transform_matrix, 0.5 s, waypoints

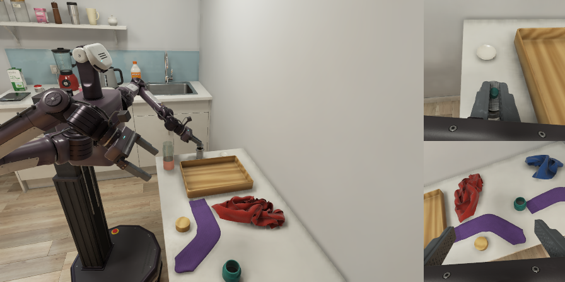R 350 -354 402, 74 7 -67, 1 -100 -9, 110. L 488 315 109, 79 6 -61, 7 -100 0, 11. Base. Camera 502 -934 794, 4 88 -47, 100 -2 5
right matrix: 0.672 0.009 0.740 0.350 -0.060 -0.996 0.066 -0.354 0.738 -0.089 -0.669 0.402; gripper: 0.110
left matrix: 0.604 0.072 0.794 0.488 0.044 -0.997 0.057 0.315 0.796 0.000 -0.606 0.109; gripper: 0.011
base: 0.000 0.000 0.000

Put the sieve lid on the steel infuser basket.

right matrix: 0.672 0.009 0.740 0.350 -0.059 -0.996 0.066 -0.355 0.738 -0.088 -0.669 0.402
left matrix: 0.604 0.072 0.794 0.488 0.044 -0.997 0.057 0.315 0.796 0.000 -0.605 0.103; gripper: 0.000
